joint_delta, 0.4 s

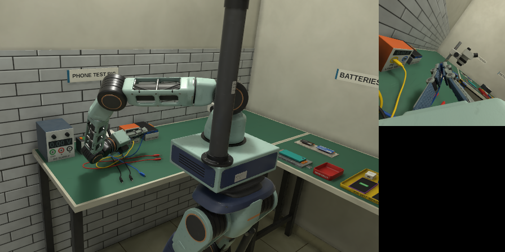R joints -52 89 -28 76 -48 80 100, 536 -2 119, 26 -96 5, -60 -12 79, 7. Torso joints 399. Base. Camera -620 714 657, 71 -61 -34, -63 -77 8

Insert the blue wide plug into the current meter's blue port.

R465496483605389390473493 B500500500
